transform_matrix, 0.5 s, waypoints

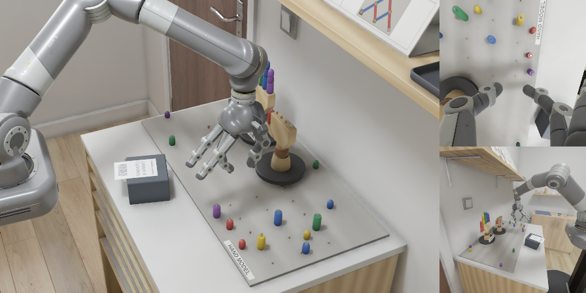R 613 -107 158, -6 -9 -99, -99 -7 7, 37, tips 0 -31 176, 30 124 157, 0 30 178, -30 125 157. Base. Camera 100 -1262 1127, 30 75 -59, 93 -37 0
matrix: 0.080 -0.995 -0.060 0.613 -0.993 -0.074 -0.094 -0.107 0.089 0.067 -0.994 0.158; gripper: 0.037; thumb: 0.000 -0.031 0.176; index: 0.030 0.124 0.157; middle: 0.000 0.030 0.178; ring: -0.030 0.125 0.157
base: 0.000 0.000 0.000

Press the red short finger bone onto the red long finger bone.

matrix: 0.058 -0.996 -0.065 0.560 -0.984 -0.046 -0.174 -0.171 0.171 0.074 -0.983 0.096; index: 0.030 0.124 0.158
